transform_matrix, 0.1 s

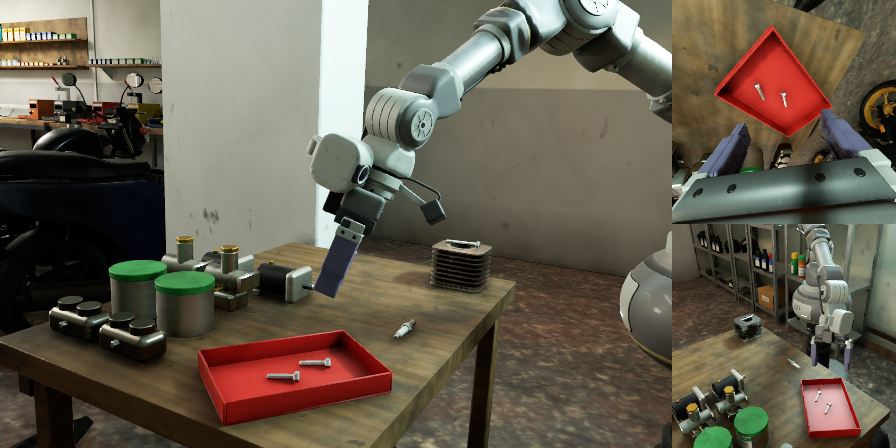R 497 508 142, 26 27 -93, -40 90 15, 94. Camera 155 1111 356, 48 -86 -20, -87 -49 4
matrix: -0.878 -0.403 0.258 0.497 -0.337 0.903 0.267 0.508 -0.340 0.147 -0.929 0.142; gripper: 0.094

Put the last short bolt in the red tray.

done
